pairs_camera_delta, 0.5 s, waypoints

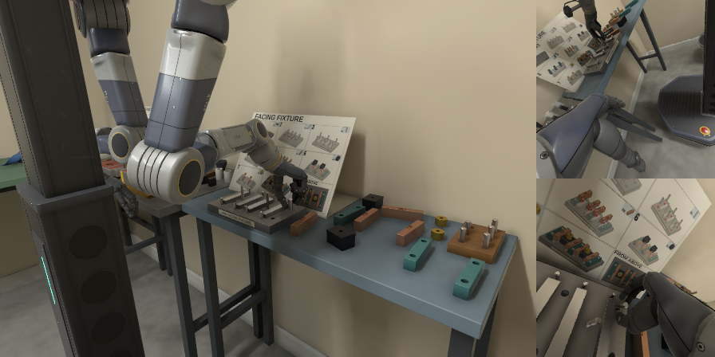R 62 64 907, 8 95 31, 84 -23 49, 22, tips 14 28 124, 24 66 126, 6 66 126, -10 41 63, -21 39 57. L -464 106 961, 4 95 30, -100 4 1, 96, tips 15 12 123, 21 -106 124, 4 -106 125, -13 -107 122, -28 -104 102. Base. Camera 1203, -4 -95 -30

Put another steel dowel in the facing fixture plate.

R: position x=+9 y=-31 z=-14 rotation rx=+0.1 ry=+0.8 rz=+0.2 thumb thumb_x=+1 thumb_y=+0 thumb_z=+0 index index_x=+0 index_y=+1 index_z=+0 middle middle_x=+0 middle_y=+0 middle_z=+0 ring ring_x=+0 ring_y=+0 ring_z=+3 little little_x=+0 little_y=+0 little_z=+3 | L: position x=+0 y=+0 z=+0 rotation rx=+0.0 ry=+0.0 rz=+0.1
